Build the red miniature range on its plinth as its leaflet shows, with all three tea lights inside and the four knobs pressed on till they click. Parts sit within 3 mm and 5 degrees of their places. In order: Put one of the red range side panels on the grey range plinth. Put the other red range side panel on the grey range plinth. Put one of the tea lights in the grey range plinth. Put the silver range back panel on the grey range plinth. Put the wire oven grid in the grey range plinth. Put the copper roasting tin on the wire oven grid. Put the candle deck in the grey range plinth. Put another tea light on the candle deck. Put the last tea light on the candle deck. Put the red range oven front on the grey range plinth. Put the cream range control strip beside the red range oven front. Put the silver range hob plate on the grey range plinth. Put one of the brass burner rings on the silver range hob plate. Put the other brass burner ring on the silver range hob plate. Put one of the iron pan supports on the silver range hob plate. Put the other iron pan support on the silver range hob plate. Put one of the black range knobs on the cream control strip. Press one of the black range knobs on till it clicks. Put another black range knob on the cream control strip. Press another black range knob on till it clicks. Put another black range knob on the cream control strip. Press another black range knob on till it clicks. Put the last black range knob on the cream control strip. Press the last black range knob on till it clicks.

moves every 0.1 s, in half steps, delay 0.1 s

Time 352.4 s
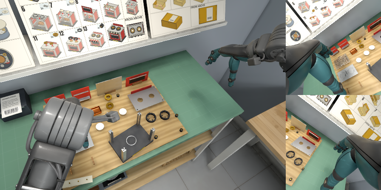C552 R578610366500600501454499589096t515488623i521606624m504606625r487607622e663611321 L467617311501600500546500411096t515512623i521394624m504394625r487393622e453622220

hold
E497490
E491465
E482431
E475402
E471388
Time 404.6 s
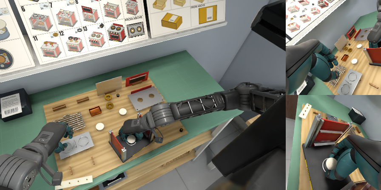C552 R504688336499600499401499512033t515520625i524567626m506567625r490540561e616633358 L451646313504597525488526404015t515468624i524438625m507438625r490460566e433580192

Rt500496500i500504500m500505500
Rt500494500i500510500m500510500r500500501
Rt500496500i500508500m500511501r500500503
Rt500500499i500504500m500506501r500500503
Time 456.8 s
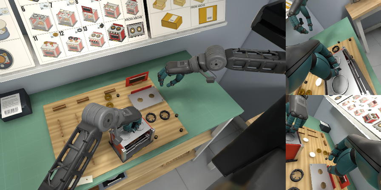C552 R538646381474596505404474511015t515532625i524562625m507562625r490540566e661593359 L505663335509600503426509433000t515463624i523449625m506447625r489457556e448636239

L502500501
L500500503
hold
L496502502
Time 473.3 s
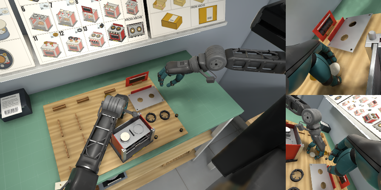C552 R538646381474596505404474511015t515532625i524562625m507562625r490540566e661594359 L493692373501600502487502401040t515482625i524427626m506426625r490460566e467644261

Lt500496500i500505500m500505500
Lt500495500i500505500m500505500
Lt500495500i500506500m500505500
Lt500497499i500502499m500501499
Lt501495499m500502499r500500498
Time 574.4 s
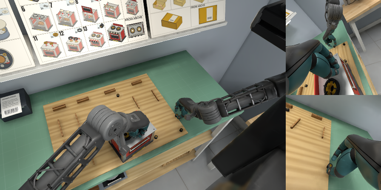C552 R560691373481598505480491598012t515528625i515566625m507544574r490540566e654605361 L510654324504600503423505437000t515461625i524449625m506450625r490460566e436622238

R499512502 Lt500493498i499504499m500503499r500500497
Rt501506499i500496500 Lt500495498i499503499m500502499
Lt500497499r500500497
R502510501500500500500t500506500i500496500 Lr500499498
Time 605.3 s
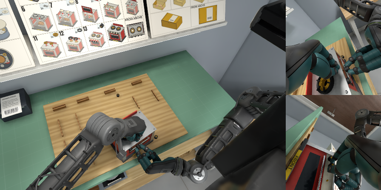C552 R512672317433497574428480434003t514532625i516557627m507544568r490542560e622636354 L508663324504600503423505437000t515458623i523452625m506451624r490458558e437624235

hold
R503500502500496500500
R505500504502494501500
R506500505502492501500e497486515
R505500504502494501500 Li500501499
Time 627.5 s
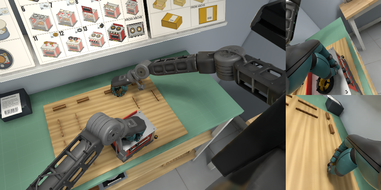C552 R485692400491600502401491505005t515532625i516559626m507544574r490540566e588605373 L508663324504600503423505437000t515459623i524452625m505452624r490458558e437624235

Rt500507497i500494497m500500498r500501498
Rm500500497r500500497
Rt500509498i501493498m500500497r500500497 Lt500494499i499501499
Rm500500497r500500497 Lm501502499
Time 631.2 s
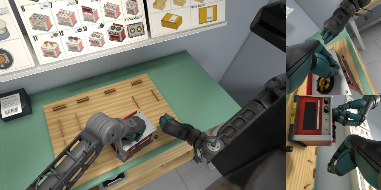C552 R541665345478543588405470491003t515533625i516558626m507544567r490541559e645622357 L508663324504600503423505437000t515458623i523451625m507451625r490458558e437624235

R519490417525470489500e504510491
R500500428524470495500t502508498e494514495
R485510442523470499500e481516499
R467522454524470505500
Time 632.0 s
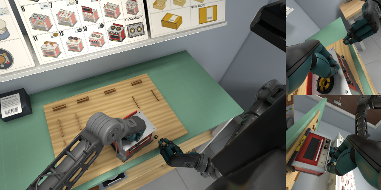C552 R532668322443510582418480446003t516533625i516558626m507544567r490541559e634630357 L508663324504600503423505437000t515458623i523451625m507451625r490458558e437624235

R453528493515480511500e449512509
R466520502510486507500
R475510514505492504500
R487504515
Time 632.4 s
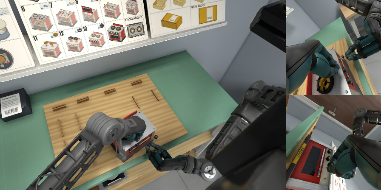C552 R522672321433497574428480434003t516533625i516558626m507544567r490541559e626631358 L508663324504600503423505437000t515458623i523451625m507451625r490458558e437624235

hold
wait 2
R503500500
hold
hold
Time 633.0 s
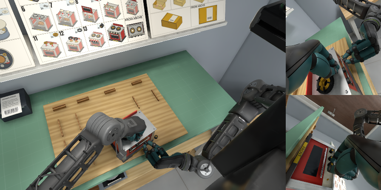C552 R520673322433497574428480433003t516533625i516558626m507544567r490541559e626631358 L508663324504600503423505437000t515458623i523451625m507451625r490458558e437624235

R502496501
R499492504498502499500
R498492506
R496492505498504499500
hold
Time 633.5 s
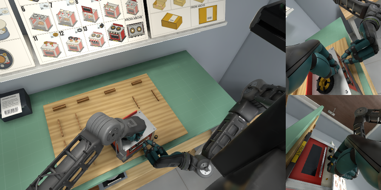C552 R519671323433498574427480434003t516533625i516558626m507544567r490541559e626631359 L508663324504600503423505437000t515458623i523451625m507451625r490458558e437624235

hold
hold
hold
Rt499508498
hold
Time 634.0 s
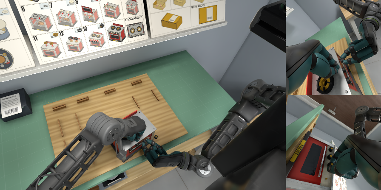C552 R519671323434498575427480435003t515533625i516558626m507544567r490541559e626631359 L508663324504600503423505437000t515458623i523451625m507451625r490458558e437624235

hold
R503500502499500502500
R502500504
R501500506
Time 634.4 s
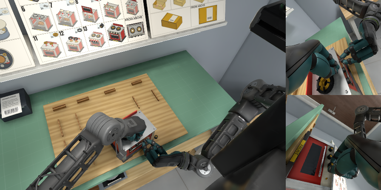C552 R519671323434498575427479435003t514533625i516558626m507544567r490541559e626631359 L508663324504600503423505437000t515458623i523451625m507451625r490458558e437624235

R498502506t502508498
hold
R500502503
hold
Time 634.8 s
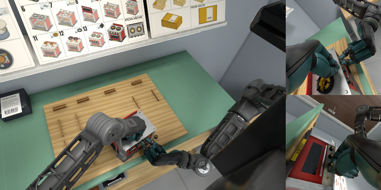C552 R518671324434498575427479435003t515533625i516558626m507544567r490541559e626631359 L508663324504600503423505437000t515458623i523451625m507451625r490458558e437624235

R503498502
R503498500
R500500500
R500502500
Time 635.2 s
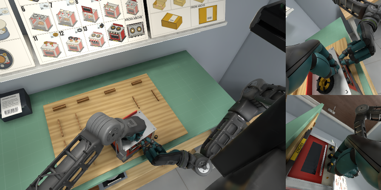C552 R518671325434498575427479435003t515533625i516558626m507544567r490541559e625631359 L508663324504600503423505437000t515458623i523451625m507451625r490458558e437624235

R500502503
R502500504
R502500504
hold
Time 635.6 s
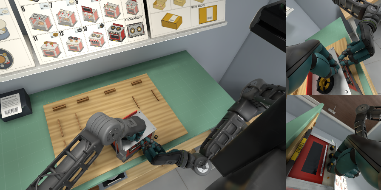C552 R518671325434498575427479435003t515533625i516558626m507544567r490541559e625630359 L508663324504600503423505437000t515458623i523451625m507451625r490458558e437624235

R502500501
hold
hold
Rt500506499i501494499
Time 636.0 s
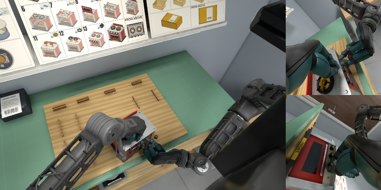C552 R518671325434498575427479435004t515532625i516558626m507544567r490541559e625630359 L508663324504600503423505437000t515458623i523451625m507451625r490458558e437624235

Rt500502500i500498500
Rt500499500i500501500
Rt500497499i500503499
Rt500495499i499505499
Ri499506499m500499503r500499503
R503502500t500499500i499504500m500498504r500499505
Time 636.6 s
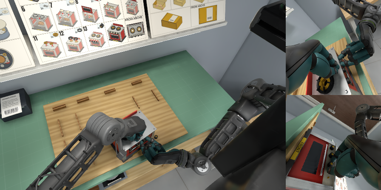C552 R517671325434498575427479435011t515528624i515563625m507544567r490541560e625630359 L508663324504600503423505437000t515458623i523451625m507451625r490458558e437624235

Rt500501500i500501500m500498504r500499505
Rm499500502r500500504
Rt500501500m499500502
R504502501
Rm500501502
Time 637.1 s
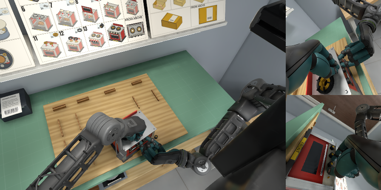C552 R518671325434498575427479435009t515529624i515564625m506542572r490540566e625630359 L508663324504600503423505437000t515458623i523451625m507451625r490458558e437624235

R506502499i500500501
R510500493
R517500483m500501501
R521500478i500500499
R518500479t500495500i500505499
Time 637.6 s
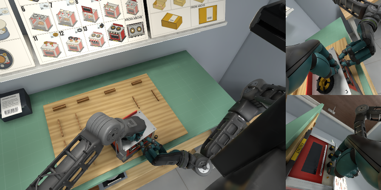C552 R519671323434498575427479435010t515529624i515565626m506543574r490540566e627631358 L508663324504600503423505437000t515458623i523451625m507451625r490458558e437624235

R506498485499500504500
R495498486496498509500
R487496488493498512500e476512495
R485496489493500512500e475512494
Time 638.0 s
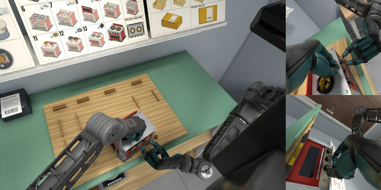C552 R520670320434497575428474435017t515524624i515569625m506544574r490540566e625633357 L508663324504600503423505437000t515458623i523451625m507451625r490458558e437624235

R485496489495500511500
R490498490495500511500
R492498497
R496500502
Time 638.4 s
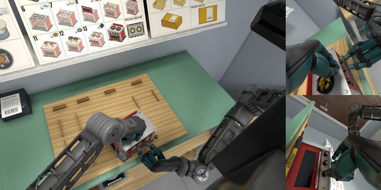C552 R516670318434494575431466436017t515524624i515570625m506544574r490540566e621635355 L508663324504600503423505437000t515458623i523451625m507451625r490458558e437624235

R499500504
hold
hold
hold
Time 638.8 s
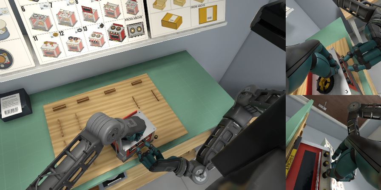C552 R516669319434494575431466436017t515524624i515570625m506544574r490540566e621635355 L508663324504600503423505437000t516458623i523451625m507451625r490458558e437624235

R502496501
R500492503
R497494508
R493496512
R491498516
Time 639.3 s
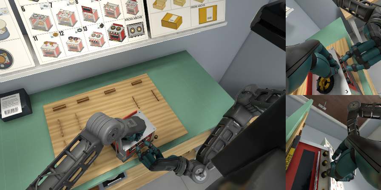C552 R515668319434494575431466436017t515524624i515570625m506544574r490540566e621635356 L508663324504600503423505437000t516458623i523451625m507451625r490458558e437624235

R487496521
R487496521
hold
hold
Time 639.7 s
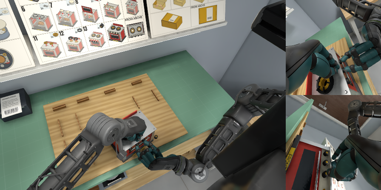C552 R515668320434496575430466437016t514525624i515570625m506544574r490540566e621635356 L508663324504600504423505437000t515458623i523451625m507451625r490458558e437624235

R490498520
R492500521t501498501
hold
hold
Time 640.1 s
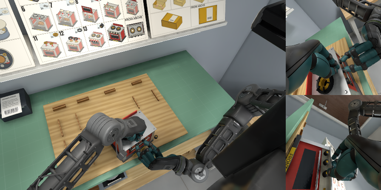C552 R515669320434496575430466437015t514527624i515570625m506544574r490540566e621635356 L508663324504600504423505437000t515458623i523451625m507451625r490458558e437624235

Rt502495502
hold
Rt503494502
hold
R491498519t503493502
R495498511
R500498503t504492501
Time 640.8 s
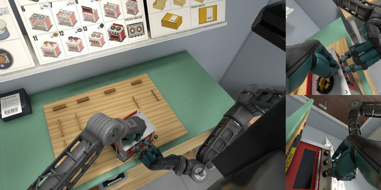C552 R515669320434496575430466437015t514526625i515570625m506544574r490540566e621635356 L508663324504600504423505437000t515458623i523451625m507451625r490458558e437624235

R506498495t504492501
R513502489t502501500i500496500
R519506491504498495500t499507499
R520508500504500491500t498508499i500496500e509490509
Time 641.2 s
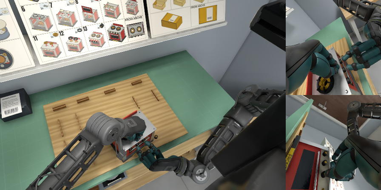C552 R517669318434495575430467436016t517525625i515567625m506544574r490540566e622635355 L508663324504600503423505437000t516458623i523451625m507451625r490458558e437624235

R520508510505500489500
R519508511505500489500t499505499i500496499m500500497r500500498
R520508510507500488500t500501500i500499500m500500501r500499500
R517508510505500489500t500504499i500496499m500500499r500500499
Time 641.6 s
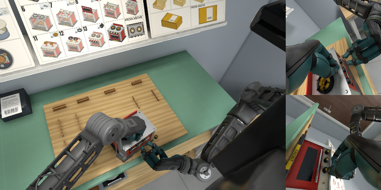C552 R520670320434497575428475435008t515530624i516563625m506544573r490540565e625632357 L508663324504600503423505437000t516458623i523451625m507451625r490458558e437624235

R507504515503500492500t499500500i499500500m500500501r500500501
R494502518t500504499i500497499m500500498r500501499
R487500521t500499500i500501500m500500501r500500501
R487502521t500497501i500502501
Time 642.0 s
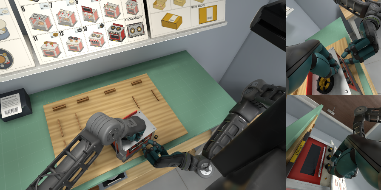C552 R519671324434498575427479435005t515533623i516562624m506544572r490541565e626630359 L508663324504600503423505437000t516458623i523451625m507451625r490458558e437624235

R493500512m500500502
R498500503
hold
hold
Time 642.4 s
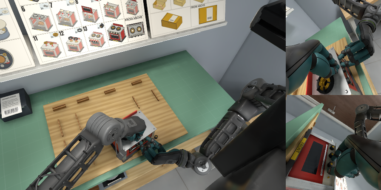C552 R518671325434498575427479435010t515529624i516564625m506543574r490540566e625630359 L508663324504600503423505437000t516458623i523451625m507451625r490458558e437624235

Rt500506500i500495500
hold
Rt500506500i500495500
Rt500500499i501495500
Rt500504499i500497499
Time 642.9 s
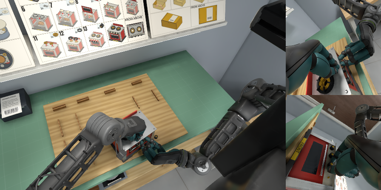C552 R518671325434498575427479435004t515533625i516560626m506543574r490540566e625630359 L508663324504600503423505437000t516458623i523451625m507451625r490458558e437624235

Rt501508498i501494498m500500498r500500498
Rt501509498i501495498m500500497r500500497
R505500496m500500497r500500497
R508500493m500500497r500500497
Rm500500497r500500497
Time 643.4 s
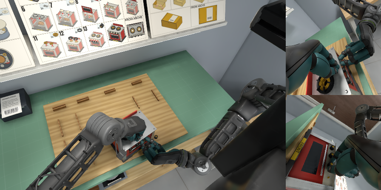C552 R518671325434498575427479435003t515533625i516559625m507544571r490540563e626630359 L508663324504600503423505437000t516458623i523451625m507451625r490458558e437624235

hold
Rm500500497r500501498
hold
Rt500506499i500496499
Rt500502500i500499500m500500501
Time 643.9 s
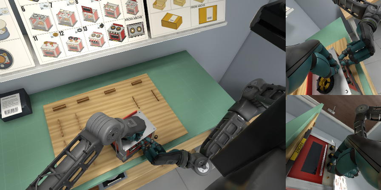C552 R518671325434498575427479435004t515533625i516559626m507544567r490541559e626630359 L508663324504600503423505437000t516458623i523451625m507451625r490458558e437624235

Rt500499500i500501500m500500502r500499501
R505502496t500497500i500503500
Rt500496500i499505500
hold
Rm500500502r500500503
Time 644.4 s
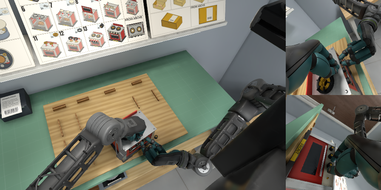C552 R518671324434498575427479435009t515529625i515563626m507544569r490540560e626630359 L508663324504600503423505437000t516458623i523451625m507451625r490458558e437624235

Rt500500499m500499503r500500504
Rt500501499m500499503r500500504
Rm500500502r500500503
Rm499500502
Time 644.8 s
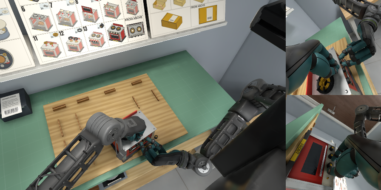C552 R518671324434498575427479435010t515529624i515564626m507543572r490540564e626630359 L508663324504600503423505437000t516458623i523451625m507451625r490458558e437624235

hold
hold
R516500485498502499500
R530500472494504498500t500498500i500502499
R539502477484506498500
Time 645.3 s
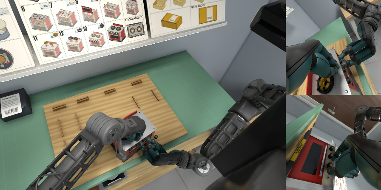C552 R520671323434499575427478436010t515529624i515565626m506543574r490540566e627631358 L508663325504600503423505437000t516458623i523450625m507451625r490458558e437624235

R538502496472510497500e522498494
R533502509466514495500
R529502514464514496500
R531502515464514496500
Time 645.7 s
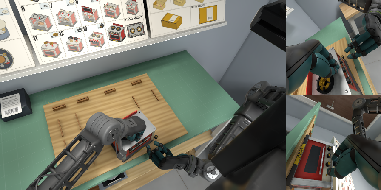C552 R527672322440516579421469447012t515527624i515566625m506543574r490540566e632630357 L508663324504600503423505437000t516458623i523451625m507451625r490458558e437624235

R531502515462516494500
R530502517462516494500
R530502517464514496500
R530504517464514496500e526480504
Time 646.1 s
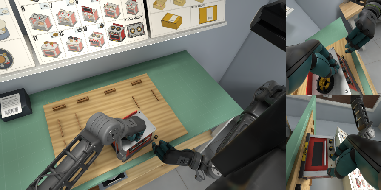C552 R532673325449539577416459465013t515527624i515566625m506543574r490540566e639627356 L508663324504600503423505437000t516458623i523451625m507451625r490458558e437624235

R530502517462516494500e524478505
R526502519462516494500
R526502519464514496500
R523504519464514496500
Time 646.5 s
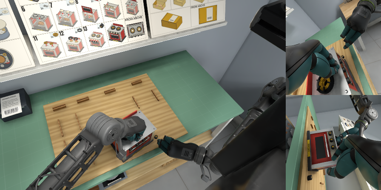C552 R538674329459560569412455486013t515527624i515566625m506543574r490540566e644623357 L508663324504600503423505437000t516458623i523451625m507451625r490458558e437624235

R520504520464514496500
R516504519462516494500
R512506521462516494500
R509506521464514496500
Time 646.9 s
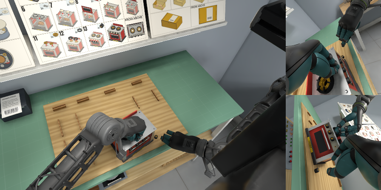C552 R542676332468578554410457507013t515527624i515566625m506543574r490540566e649618357 L508663324504600503423505437000t516458623i523451625m507451625r490458558e437624235

R506506522464514496500
R502506521462514494500e503474512
R496506522462516494500e497478515
R490508525464516496500e494482515
